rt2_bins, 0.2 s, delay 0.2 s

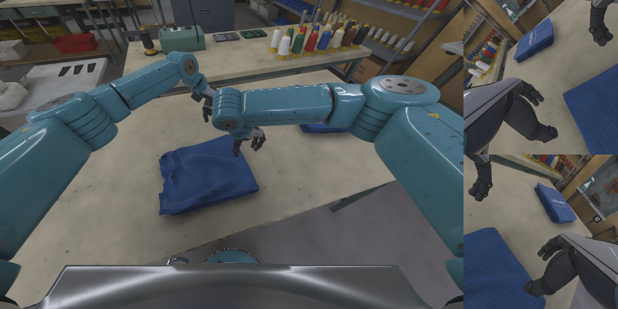R 465 -47 117, -7 12 -99, 56 -82 -14, 60, tips 15 10 125, 21 84 126, 4 84 125. L 633 66 117, -8 12 -99, -55 82 14, 60, tips 15 -10 125, 21 -84 125, 4 -84 125. Base. Head 0 54. Camera 149 0 531, 58 0 -81, 0 -100 0

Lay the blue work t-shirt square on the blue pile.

0 128 128 128 128 128 128 96 128 128 128 128 128 128 128 128 128 128 128 128 128 128 128 96 128 128 128 128 128 128 128 128 128 118 150 109 128 128
